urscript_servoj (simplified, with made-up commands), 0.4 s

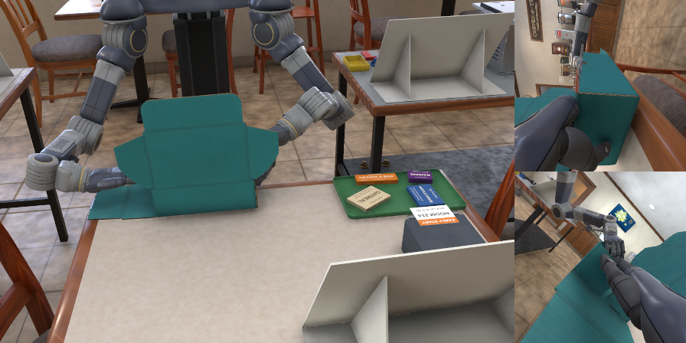R joints 38 45 -37 59 98 -99 -93, 514 -160 753, 7 57 -82, -10 82 56, 30, tips 55 104 74, 27 143 97, 4 153 102, -18 145 97, -40 123 85. L joints 54 42 -65 98 82 -62 -93, 534 104 798, 67 -26 -70, 18 97 -19, 6, tips 16 -37 123, 22 -58 124, 5 -59 123, -12 -60 121, -28 -62 109. Torso joints 410. Base. Camera 1588 30 1428, -86 7 -50, 10 99 -4
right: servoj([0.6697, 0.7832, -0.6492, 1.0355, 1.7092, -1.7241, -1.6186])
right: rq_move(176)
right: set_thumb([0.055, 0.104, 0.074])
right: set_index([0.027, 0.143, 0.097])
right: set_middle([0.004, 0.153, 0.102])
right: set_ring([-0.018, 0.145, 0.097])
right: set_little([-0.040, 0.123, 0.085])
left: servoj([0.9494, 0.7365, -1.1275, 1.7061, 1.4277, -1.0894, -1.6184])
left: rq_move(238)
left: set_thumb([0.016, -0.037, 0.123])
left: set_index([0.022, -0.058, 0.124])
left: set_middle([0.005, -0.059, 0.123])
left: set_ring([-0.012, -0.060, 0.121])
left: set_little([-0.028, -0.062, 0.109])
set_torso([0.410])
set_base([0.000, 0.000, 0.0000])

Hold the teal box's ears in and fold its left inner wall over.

right: servoj([0.6641, 0.7831, -0.6629, 1.0282, 1.6836, -1.7170, -1.6163])
right: rq_move(183)
right: set_index([0.031, 0.138, 0.103])
right: set_middle([0.004, 0.154, 0.102])
right: set_little([-0.041, 0.117, 0.091])
left: servoj([0.8946, 0.7487, -1.1782, 1.7309, 1.2144, -1.0202, -1.4956])
left: rq_move(255)
left: set_thumb([0.012, -0.042, 0.121])
left: set_index([0.021, -0.057, 0.124])
left: set_middle([0.004, -0.059, 0.123])
left: set_ring([-0.012, -0.059, 0.121])
left: set_little([-0.027, -0.059, 0.108])
set_base([0.000, 0.000, 0.0006])
